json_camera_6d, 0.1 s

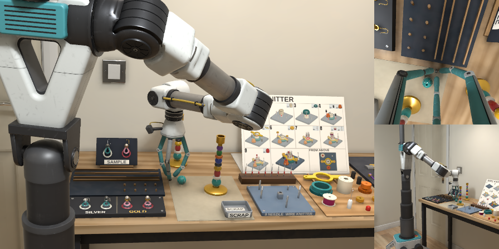R -58 171 1583, -7 94 33, 20 -32 93, 18, tips 0 -16 200, 13 8 199, -13 8 199. Base. Camera 720, 7 -94 -33
{"arm": {"position": [-0.058, 0.171, 1.583], "rotation": [-0.978, -0.127, 0.166, 0.199, -0.316, 0.928], "gripper": 0.018, "thumb": [0.000, -0.016, 0.200], "index": [0.013, 0.008, 0.199], "middle": [-0.013, 0.008, 0.199]}, "base": [0.000, 0.000, 0.000]}

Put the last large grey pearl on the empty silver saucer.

{"arm": {"position": [-0.059, 0.185, 1.588], "rotation": [-0.978, -0.128, 0.166, 0.199, -0.317, 0.927], "gripper": 0.018, "thumb": [0.000, -0.016, 0.200], "index": [0.014, 0.008, 0.199], "middle": [-0.013, 0.008, 0.199]}, "base": [0.000, 0.000, 0.000]}
